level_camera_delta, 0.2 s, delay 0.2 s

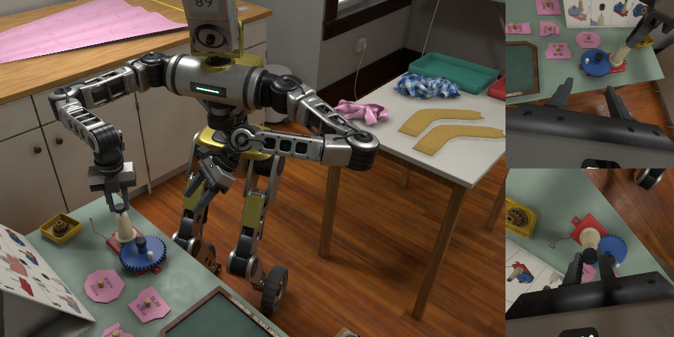R -353 785 909, 0 100 0, 98 0 21, 27. L -153 752 890, -62 73 -28, -42 0 91, 60. Base. Camera 931, 0 59 81, 100 0 0

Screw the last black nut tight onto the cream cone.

R500510500500500500490 L500500500 B500500500
